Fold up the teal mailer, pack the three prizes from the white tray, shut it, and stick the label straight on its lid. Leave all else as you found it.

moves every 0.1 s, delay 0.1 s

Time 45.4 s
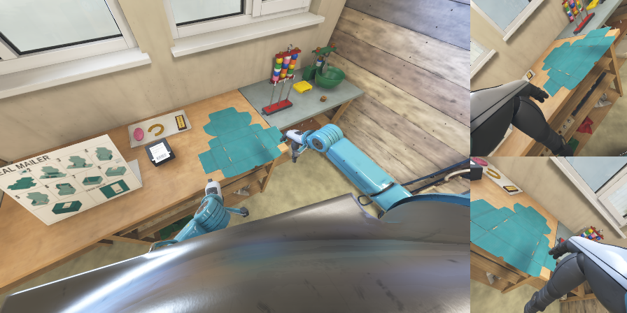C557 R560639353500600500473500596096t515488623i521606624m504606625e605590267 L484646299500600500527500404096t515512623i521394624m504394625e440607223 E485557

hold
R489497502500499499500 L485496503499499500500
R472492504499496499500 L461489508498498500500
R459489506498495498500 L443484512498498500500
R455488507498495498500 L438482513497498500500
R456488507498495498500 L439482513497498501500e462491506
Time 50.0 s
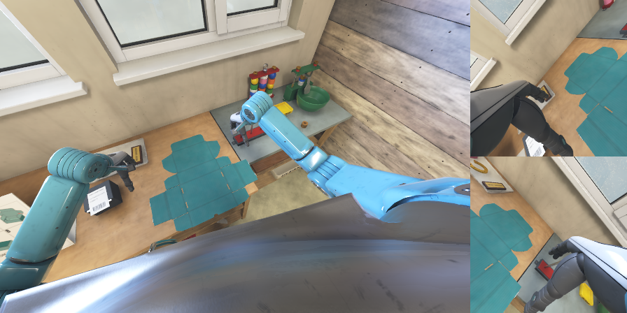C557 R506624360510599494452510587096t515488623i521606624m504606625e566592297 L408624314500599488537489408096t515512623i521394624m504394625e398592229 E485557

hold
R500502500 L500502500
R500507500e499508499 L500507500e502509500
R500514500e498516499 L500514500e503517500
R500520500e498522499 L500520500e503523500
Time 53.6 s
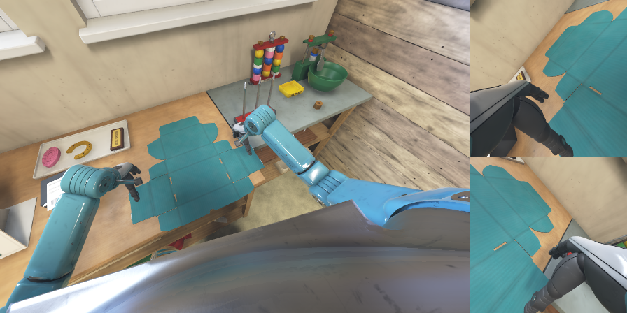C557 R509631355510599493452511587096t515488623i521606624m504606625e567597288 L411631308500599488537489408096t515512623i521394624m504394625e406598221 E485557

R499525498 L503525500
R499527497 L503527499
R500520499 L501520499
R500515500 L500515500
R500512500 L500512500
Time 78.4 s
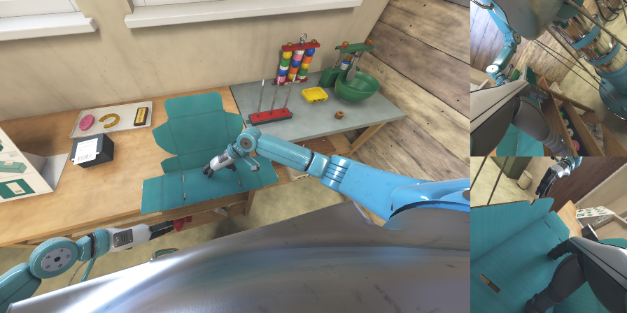C557 R486644327495599510403498475096t515491623i521599626m504605625e573590297 L434640269503596526405511471096t515513623i521394624m504394625e382567193 E485557

Rt502501500i500491502 L478501555498504499500
Ri500489502 L489499544497502499500
L500499534496500499500
Rt502501500i500490502m500500501 L508499532496499500500
L516499528496499500500
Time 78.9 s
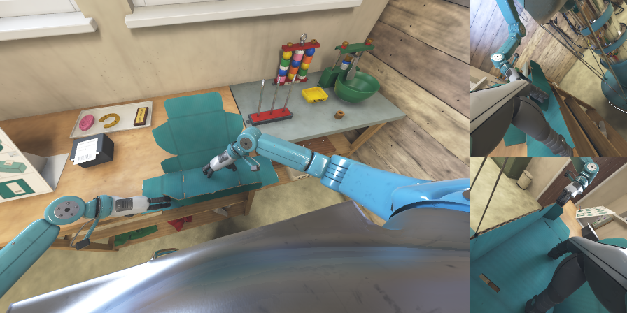C557 R487644327496599510403498475096t515491623i521600626m504605625e573590297 L427640291506598521404511475096t515513623i521394624m505394625e385580210 E485557

Rm500501500 L523498523497499501500m498500500
Rm500501500 L525498516497500501500
L524498510497500502500
Rm500501500 L521499504497499502500
L520500501498499502500m500499500
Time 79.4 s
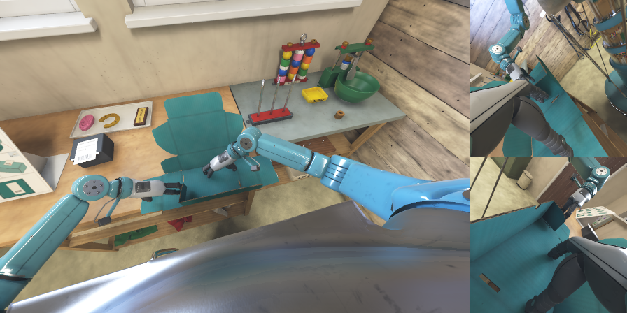C557 R487644327495599510403498475096t515491622i521600626m504605625e573590297 L437639300504599515404508474096t515513623i521395624m503394625e391586223 E485557

Rm500502500 L518502498498500502500m501499500
L517502496498500502500
Rm499502500 L514502495498500502500i501498499m501500500
L512503495
Rt503501500 L509503496499500501500
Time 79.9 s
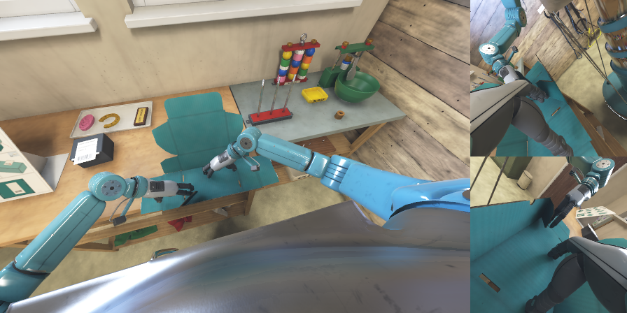C557 R487644327495599510403498475096t515491622i521600626m504606625e573590297 L446639299500599511404504473096t515512623i521395625m504393625e394589225 E485557

Rm500502500 L506503497
L503502498i500495498
Li500494498
L490498505501500499500i501493498
L476496511503500497500
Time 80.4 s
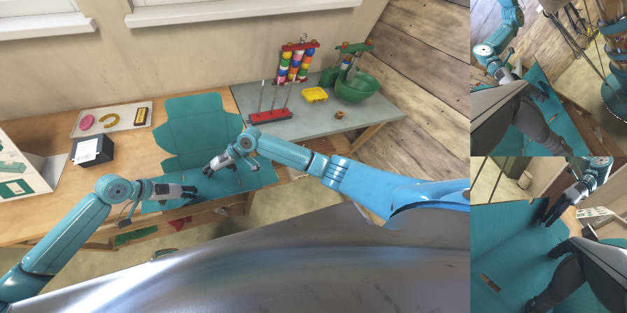C557 R487644327495599510403498475096t516491622i521600626m504607625e573590297 L449640297499599511404502473096t515512623i521397625m504393625e395590225 E485557

L466497510504501496500i501496499
Rm500499500 L464499505503501496500i500498499e489491491
L459501506501500497500i500501500e491492496
L452502511498500497500
L448501518i500502501
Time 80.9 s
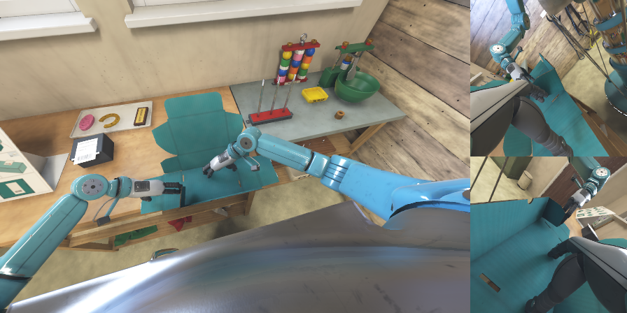C557 R487644327495599510403498475096t515491622i521600626m504607625e573590297 L433639301506599515404510474096t515513623i522392623m504393625e390585223 E485557

L450501523500500499500
Rt504501500 L454501528506500502500
Rm501499500 L458501532513500504500
Ri501490502 L467502538516500505500
L478502545516500504500
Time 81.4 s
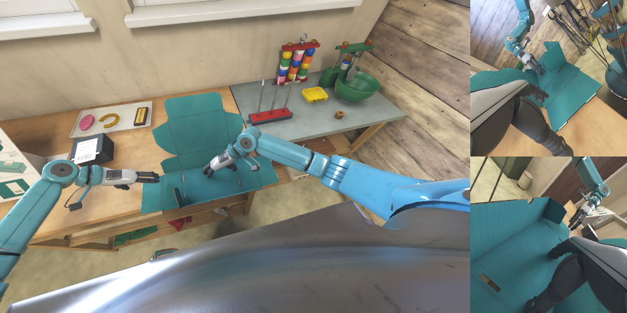C557 R487644327495599510403498475096t516491622i521600626m504607625e573590297 L408639313506597522404512475096t515513623i522394624m504393625e388583231 E485557

L488502550515500504500
Rt503501501 L495502551513500504500
L515501541508499503500
Rm499499500 L535500527502499501500
Rm499500500 L533500513499500500500
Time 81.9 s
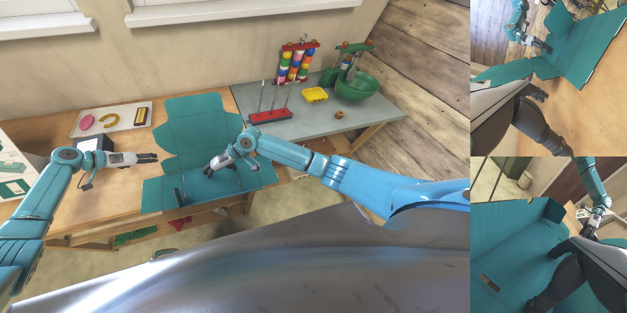C557 R487644327495599510403498475096t516490622i521599626m505606625e573590297 L404640337501590544403512478096t515513623i522394624m504393625e396583248 E485557

L515500505
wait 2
Ri500490502
hold
L500501500
hold
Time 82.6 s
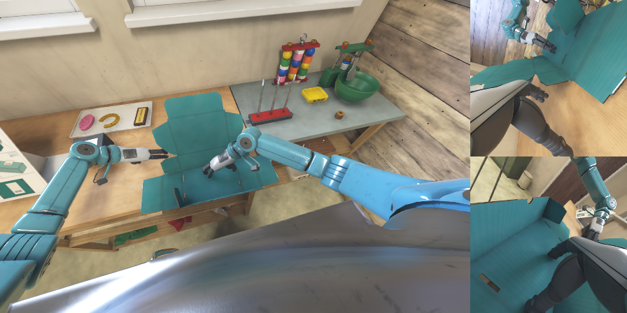C557 R487644327496599510403498475096t516491622i521600626m504606625e573590297 L412640341501590544403512478096t515513623i522394624m504393625e399585250 E485557

L500501500
hold
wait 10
L504500495490500498500
L507499489481500496500
L510499480478500495500
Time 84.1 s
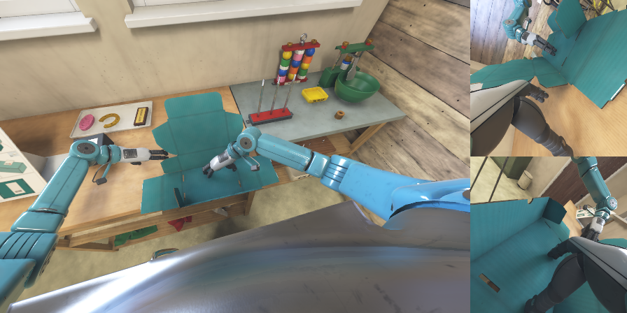C557 R487644327496599510403498475096t516491622i521599626m504606625e573590297 L413640339503593536403512477096t515513623i522394624m504393625e399584250 E485557

L510501473480500495500
L507502474487500497500
L503501478
L504500478
L508498476i500501500
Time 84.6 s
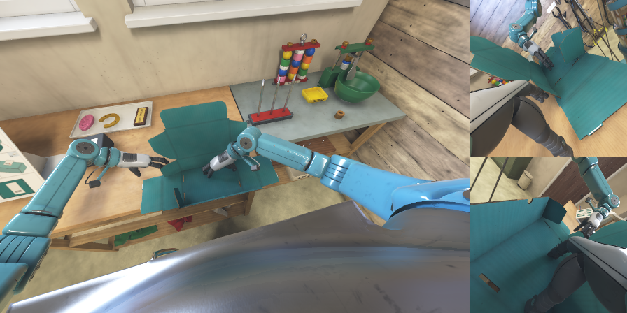C557 R487644327496599510403498475096t516491622i521599626m504606625e573590297 L417640325507599513404511474096t515513623i521394624m504393625e396583249 E485557

L516496477e490502474
L523494480
L528494487499500500500
L531495494499500501500i501497499
L529496500499500502500
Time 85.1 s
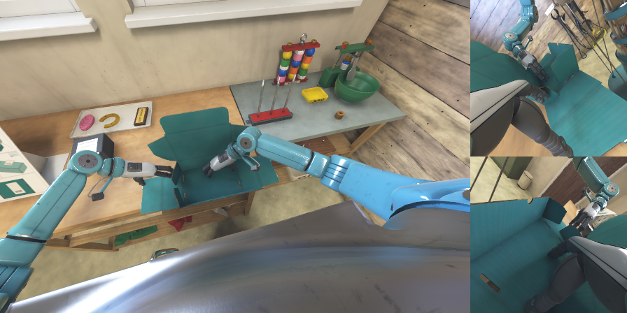C557 R487644327496599510403498475096t516491622i521599626m504606625e573590297 L427637316507599513404510473096t515513623i521395624m504395626e393585237 E485557

L525498504i500499500
L520500508499500502500m500498499
L518502510499500503500
L515503512m500498499
L512504511499500502500
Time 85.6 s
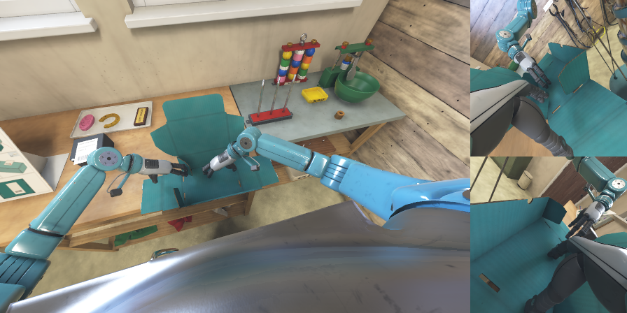C557 R487644327496599510403498475096t516491622i521599626m504606625e573590297 L439637318502599511404505473096t515513623i521394624m504395625e396587240 E485557

L510504511500500502500m500498500
L508505510500500502500m500498500
L505504509
L503503507
hold
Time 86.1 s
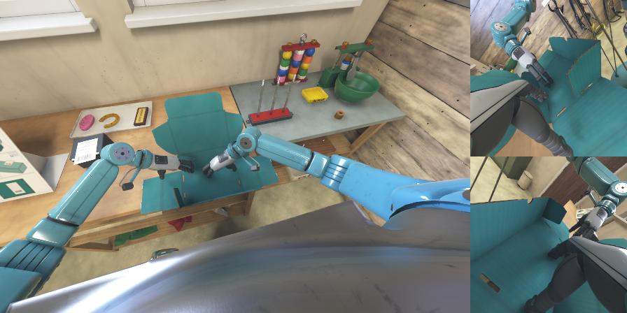C557 R487644327496599510403498475096t516491622i521599626m504606625e573590297 L443639323500599511404503473096t515513623i521394624m504393625e401588246 E485557

L499501499
L490496490500500499500
L481493482500500497500
L473494481501500495500
L469498482501501495500m499500500
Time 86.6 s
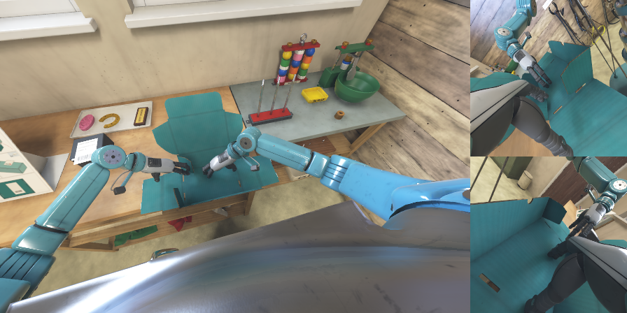C557 R487644327496599510403498475096t516491622i521599626m504606625e573590297 L438637318503599511404506473096t515513623i521394624m504392625e398587242 E485557

L463504477501501496500m500501500
L460507469501499497500
L465500462502493494500
L473491459503487490500
L486489459504481485500e486481436
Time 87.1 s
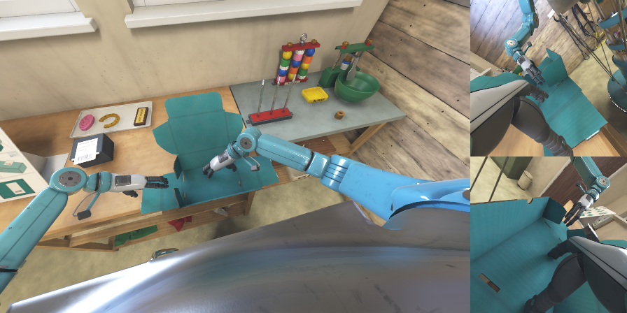C557 R487644327496599510403498475096t516491622i521599626m504606625e573590297 L420637303512598516407516468096t515513623i521394624m504393625e388583224 E485557

L497490461505478482500e493480435
L503491462506476481500e505484435
L504491462506475482500e519491435
L503492466505478484500e528497442
L501496480503487490500
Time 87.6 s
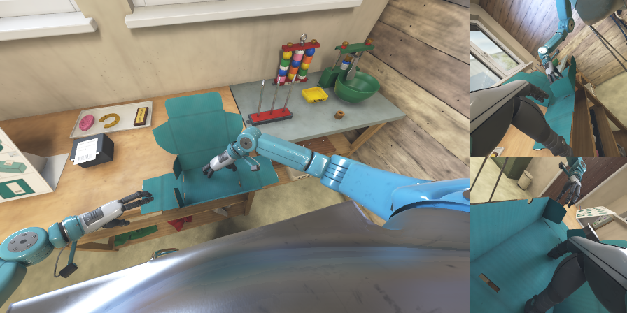C557 R487644327496599510403498475096t516491622i521599626m504606625e573590297 L420631283531589534436546439096t515513623i521394624m504393625e388575191 E485557

hold
hold
L500501501499500500500
hold
hold
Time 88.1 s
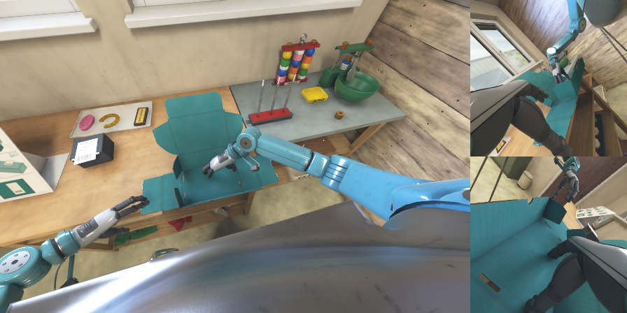C557 R487644327496599510403498475096t516491622i521600626m504606625e573590297 L420630279533586538443550435096t515513623i521394624m504393625e393575182 E485557

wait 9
L501505500505492498500t500499500i500504501m500502500
L502510498509485497500t500493501i500510501m500507500
L503513496511481496500t500488501i500514501m500513500
Ri500491502 L503513497511481496500t500484501i500513500m500513500
L504513497511481496500t500486500i500512500m500513500
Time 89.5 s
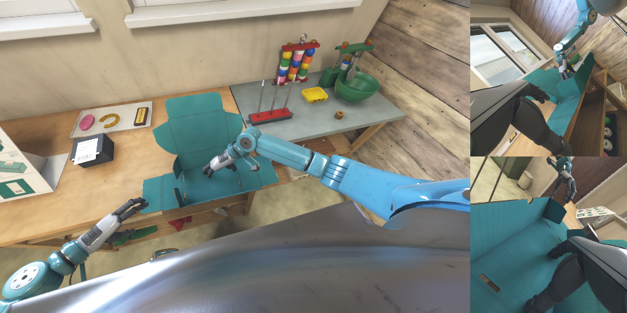C557 R487644327496599510403498475096t516491622i521599626m504606625e573590297 L421633279529581552457559432089t515506624i521404625m504400625e406582176 E485557

L504513498511481496500t500487500i500512500m500512500
L505513498511481495500t500493500i500505500m500511500
L505514500511482496500t500493500i500505500m500505500e559516508
L504514504511482496500t500499500i500501500m500501500e553515516
Ri500492501 L503514509510483496500t500493500i500505500m500501500
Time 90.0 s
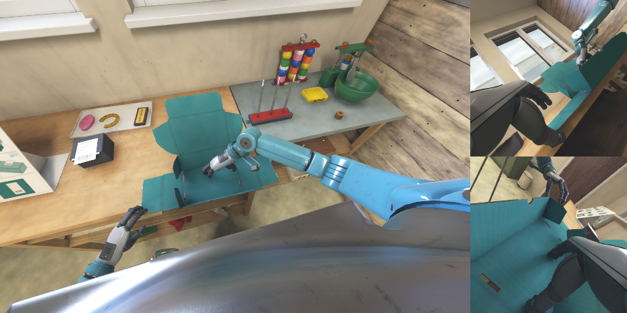C557 R487644327496599510403498475096t516491623i521599626m504606625e573590297 L422639279513566574485575436056t515489624i521418625m504418625e439593174 E485557

L501512518507489497500t500499500i500501500m500502500
L498509526503495499500t500494500i500504500
L495505531t500501500i500499500
L494500529
Ri500491502 L496490519499501500500e488503503
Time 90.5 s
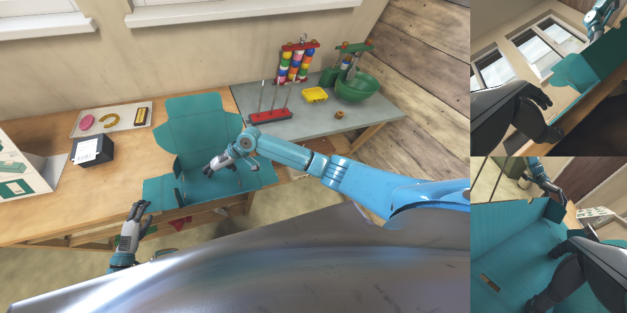C557 R487644327496599510403498475096t516491623i521600625m504606625e573590297 L422644289502557582499582443048t515484624i521422625m504419625e451600186 E485557

Ri500490502 L499480507499501500500
Rm501500500 L502472501499502500500
L505466502499502500500
L511462504498502500500
L517460506498503500500e479487479
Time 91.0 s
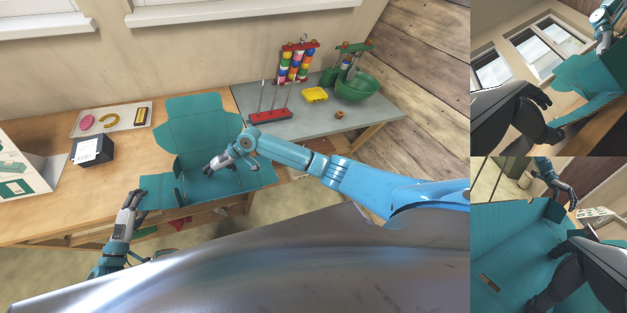C557 R487644327496599510403498475096t516491622i521600626m504606625e573590297 L422633293504558581497581442052t515487624i521420625m504419625e446598182 E485557

L525463508497505500500
Ri501490502 L531469510496507501500
Rm499500500 L537476512495508501500
L541483513495509500500
L540491513494509500500e429490531
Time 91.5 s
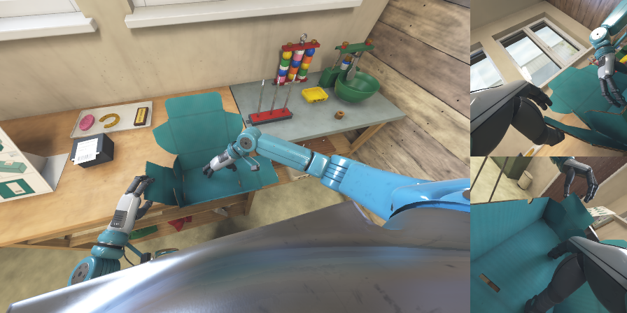C557 R487644327496599510403498475096t516491622i521600626m505606625e573590297 L436616297511564576491577437052t514487624i521420625m504419625e427592176 E485557

L537498512494509501500e440492540
L534505510494508502500t502499501e461497540
L530508508495506501500
L519508506496503500500m499502500
L507505503498501500500t505501500m499503500
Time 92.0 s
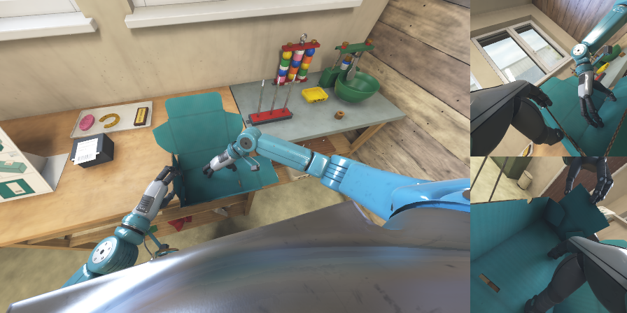C557 R487644327496599510403498475096t516491622i521599626m504606625e573590297 L455614302519571568480571432051t512485624i521420625m505417625e401589193 E485557

Lt507502500m499504500
Lm499505500
Lt508503501
Lt509503501m499505500
hold
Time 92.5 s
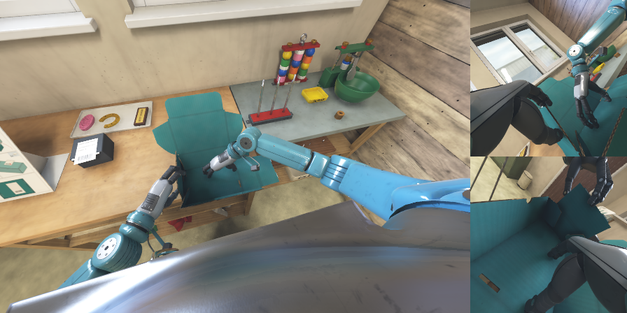C557 R487644327496599510403498475096t516491622i521599626m504606625e573590297 L456615303519572566478569431050t512485624i521420625m504418626e399589196 E485557

Lt509503500
Lt509504500i500499500m499504499
L492501499501498498500t510510500i500493500m499497499
L477497495504495497500t510518500i500488500m499490499
L465497491506492497500t509525499i500484500m499482500
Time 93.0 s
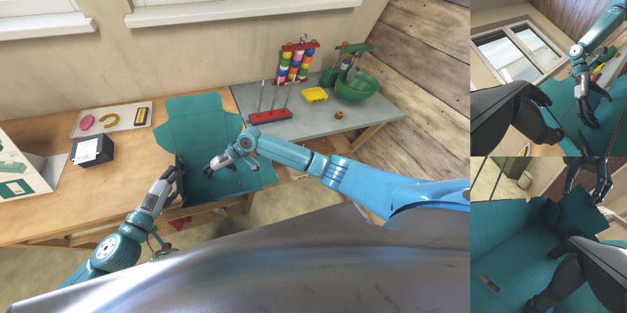C557 R487644327496599510403498475096t516491622i521599626m504606625e573590297 L455615302519572567479570431053t515487624i521418625m504419625e399588195 E485557

L460500489507491498500t506524497i500486501m499476499
L460508486506491499500t502523492i500486498m500481499e583513456
L463515481505491499500t496510496m501490500e588511470
L476511471503493499500t492498501m501498501e573499475
L493502462502496500500t493491504e553485473
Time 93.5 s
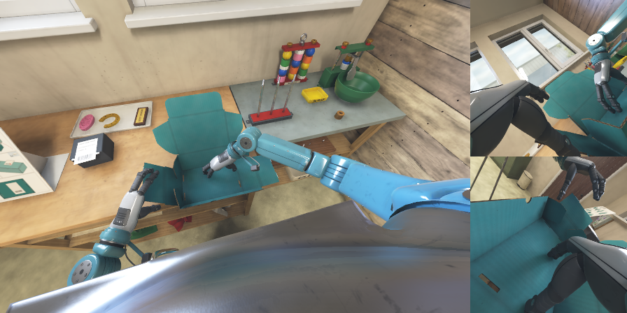C557 R486644327496599510403498475096t516491622i521599626m504606625e573590297 L436616296512563577491577437096t523522619i521397624m503393625e429592175 E485557

R505504498 L506495472499501503500t495492503i500499500e517482477
R506493498500501497500 L513493493496506505500m500501500e475487488
R505481498t500499501 L516492507494509506500e444490500
R502472499501501499500t497497501i500502500 L517491509493510506500e419485511
R502472497501501499500t497497500i500512498 L518490510495510505500e401478528
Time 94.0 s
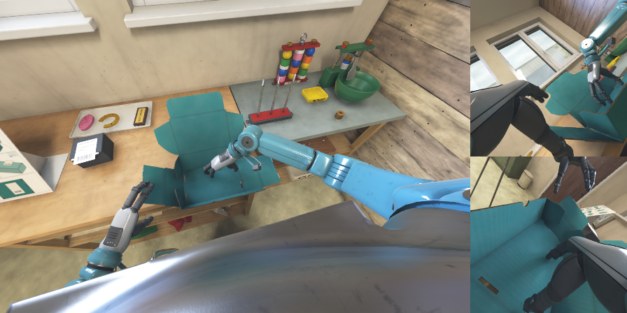C557 R488640326498599510403500476092t519491623i521591628m504606625e575589297 L438614286512567574484575435096t515512623i521394624m504394626e430585166 E485557

R502476496500501499500i500514497 L515492509496509505500
R503478496i500510497 L511496508495509506500
R504478496500502500500 L509497507494508506500
R504477495 L510497508494508506500
R507479494i500503499 L511499510494509506500
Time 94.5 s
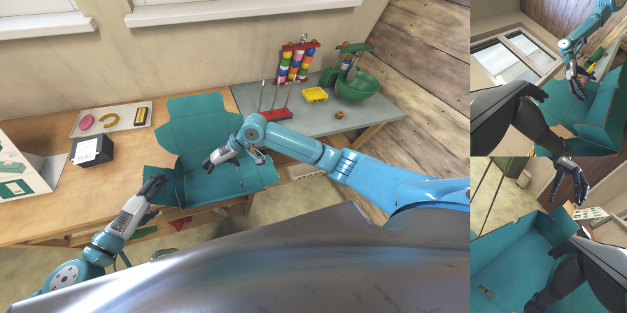C557 R490627324499599511402501478096t516489623i521603625m504606625e579586300 L446611290516575565466566433096t515512623i521394624m504394626e388572187 E485557

R515484493500501501500 L511500513494510507500
R521487491500501502500 L511501515494511507500
R523487490500501502500 L511500516493511507500
R521491491500500502500 L511500514494510505500e488486544
R517496494500500502500 L509500511495508504500e488480543
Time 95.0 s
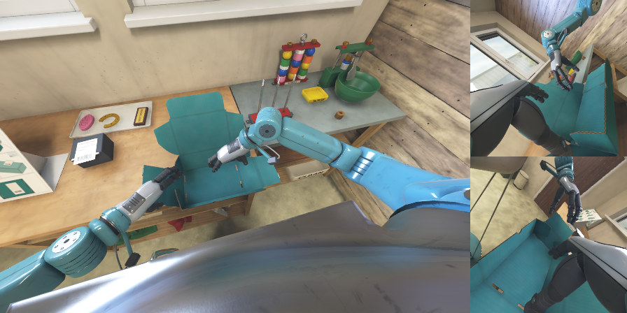C557 R497618320497599511402499480096t515488623i521605625m504606625e588583298 L451611296516583553447553434096t515512623i521394624m504394626e377567209 E485557

R515500495500500502500 L506500509496506504500e490476541
R515500495 L506500509496506503500e493475541
R516500495501499501500 L505501509496506503500e495472540
R516500495501499502500 L505501509496506504500e498471540
R516500495 L505501509497506504500e501470539
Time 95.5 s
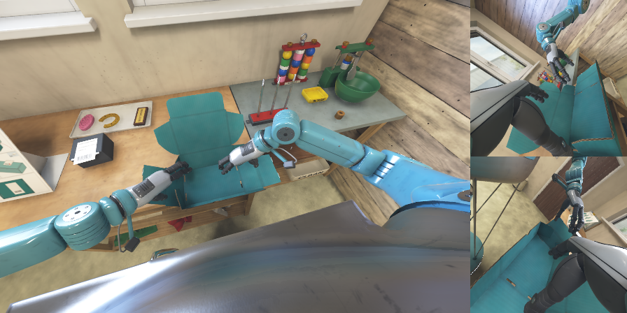C557 R506617317494599512402496479096t515488623i521605625m504606625e598581294 L455612301516588545436544437096t515512623i521394624m504394626e372555230 E485557

R519500494500500502500 L506502510496507505500e506466544
R526501491500500503500 L509502514494510507500e514455555
R534501489501500504500 L510503517492512509500e525447562
R538502485502500504500 L512504519491514510500e535444561
R541507476503499503500 L514506522489517512500e549447560
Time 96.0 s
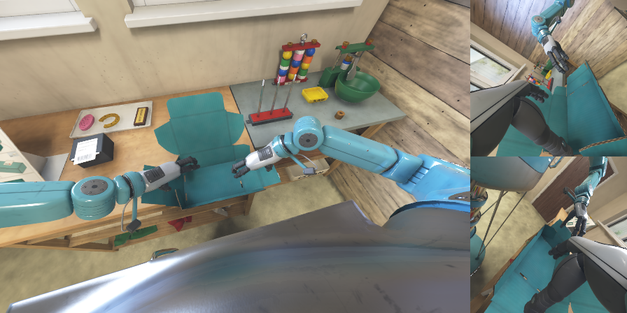C557 R518617313489598514403492479096t515488623i521605625m504606625e612573286 L459613307513593534423531445096t515512623i521394624m504394626e378535256 E485557

R542512466504499502500 L516508524487519514500e558453554
R540517460505500502500 L518509524487520514500
R533516462504500501500 L517507520489518512500
R518509476502500501500 L510504511493511508500
hold
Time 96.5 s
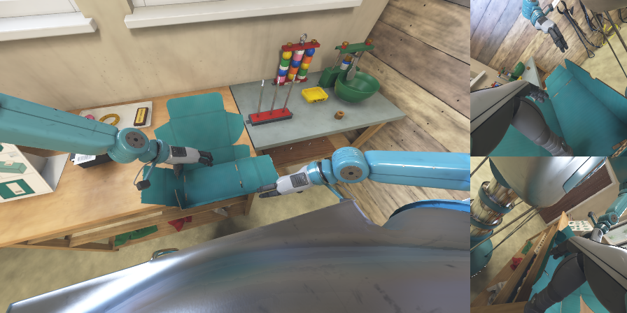C557 R538623297485597521403489478096t515488623i521605625m504606625e629548274 L466617318498599512405502470096t515512623i521394624m504394626e404516281 E485557

hold
L500500500
hold
hold
hold
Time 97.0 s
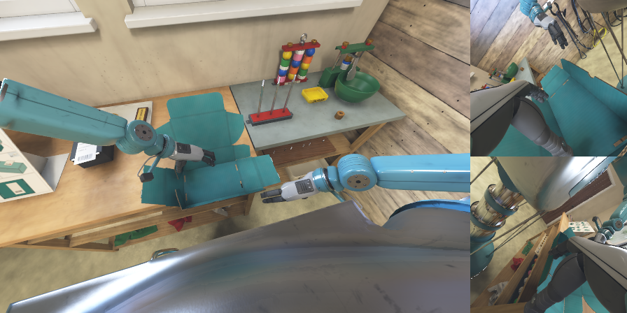C557 R540624295484596521403489478096t515488623i521605625m504606625e630545274 L467618319496599510404499473096t515512623i521394624m504394626e408515283 E485557

hold
hold
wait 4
R505514501500499500500 L504524500500499500500
R508528502 L507548500
R506537504500499500500 L506560500
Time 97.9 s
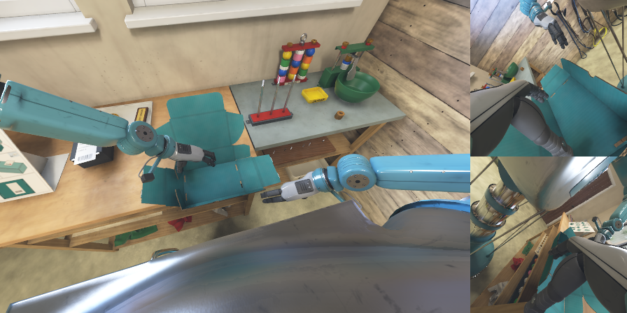C557 R540626295484596521403489477096t515488623i521605625m504606625e630546274 L467621319496599510404499472096t515512623i521394624m504394626e409518284 E485557

R502537505 L502556500
R499524503 L500545499
R499509500 L500530499
L500515500
Lm500498501
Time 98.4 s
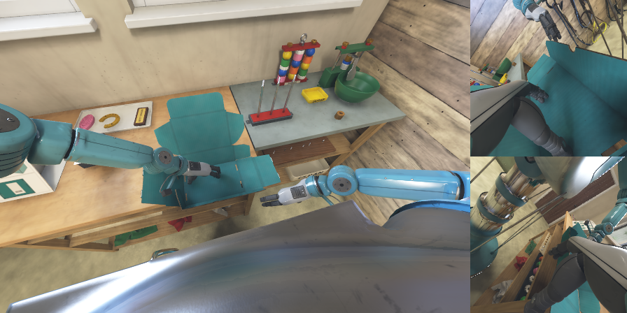C557 R541640297484596521403489476096t515488623i521605625m504606625e628557272 L469644320497599511404500472096t515512623i521394624m504396624e410541286 E485557

Lm500497501
hold
Lm500496502
Lm499495502
R500500502 Lt501498501m499494502
R501500504 Lm499494502
